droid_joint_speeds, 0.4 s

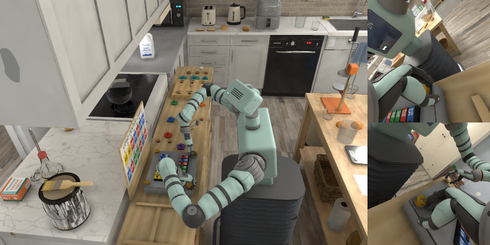R joints 79 70 -73 122 129 -62 -29, 380 -112 912, -1 0 -100, -25 97 0, 30, tips 13 19 104, 20 66 106, 5 57 104. L joints 67 61 -55 112 156 -115 -51, 360 170 911, 0 0 -100, 91 42 0, 28, tips 13 -19 104, 20 -59 105, 6 -62 106. Torso joints 207. Base. Camera 217 1114 2012, 12 -80 -58, -99 -12 -4

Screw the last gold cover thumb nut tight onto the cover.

[0.08, -0.04, -0.09, 0.25, -0.27, 0.18, 0.30, 0.67, 0.000, 0.000, 0.000, 0.002, 0.003, 0.000, 0.002, 0.007, 0.002, 0.05, -0.15, -0.03, 0.12, -0.12, 0.15, 0.17, 0.67, 0.000, 0.000, 0.000, 0.000, 0.000, 0.000, 0.001, -0.002, 0.002, -0.001, 0.001, 0.000, 0.001]
